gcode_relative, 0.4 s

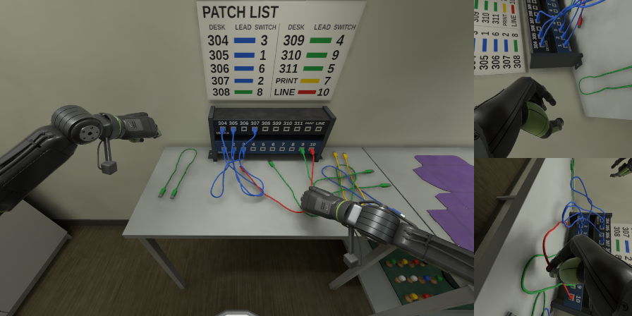R 454 -248 842, 67 -26 -70, 35 94 -1, 0, tips 6 44 124, 17 48 124, 6 44 67, -9 40 59, -21 40 53. L 595 297 1005, 63 32 -71, -46 89 -1, 15, tips 15 -26 124, 15 -68 125, 7 -43 74, -10 -40 66, -22 -39 59. Base. Head 0 42. Camera 110 -1 1349, 74 0 -67, 0 -100 0

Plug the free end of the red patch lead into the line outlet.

T1 G91 G1 X-1.7 Y-0.6 Z0.6
T1 M100 (middle) -0.2 0.8 -3.0
T1 M100 (ring) -1.0 1.0 -1.5
T1 M100 (little) -1.2 1.3 -1.9
T2 G91 G1 X-0.4 Y-0.1 Z0.3 A0.0 B0.0 C0.0 S14.9
